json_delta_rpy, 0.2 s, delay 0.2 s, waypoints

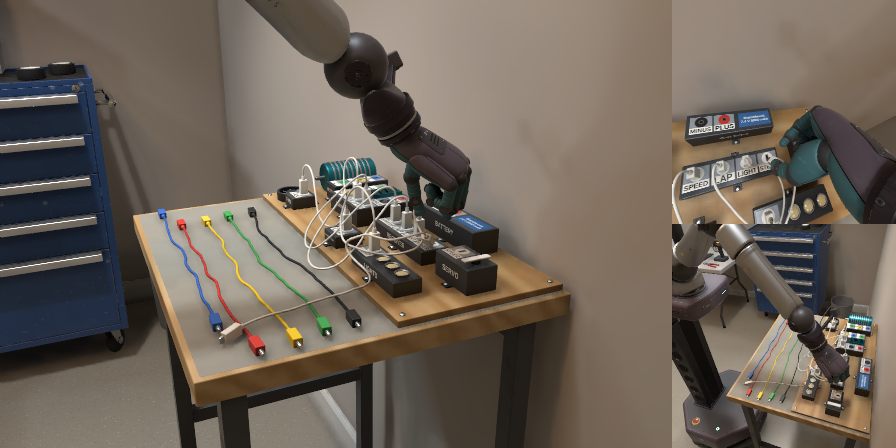R 707 -135 910, 11 33 -94, 81 -58 -11, 11, tips 15 29 125, 15 65 125, 6 44 74, -10 40 66, -21 39 59. Base. Camera 265 -842 1190, 36 87 -34, 92 -39 -2

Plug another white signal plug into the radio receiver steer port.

{"arm": {"position": {"x": -3.2, "y": -4.2, "z": -2.7}, "rotation": {"roll": 7.9, "pitch": -4.3, "yaw": -7.8}, "thumb": {"thumb_x": 0.8, "thumb_y": 0.0, "thumb_z": 0.0}, "index": {"index_x": -0.3, "index_y": 0.1, "index_z": 0.0}, "middle": {"middle_x": -0.1, "middle_y": -0.1, "middle_z": -0.2}, "ring": {"ring_x": -0.1, "ring_y": 0.0, "ring_z": 0.0}, "little": {"little_x": 0.3, "little_y": 0.0, "little_z": 0.2}}, "base": {"forward": -0.1, "left": 0.2, "turn_left": 0.0}}
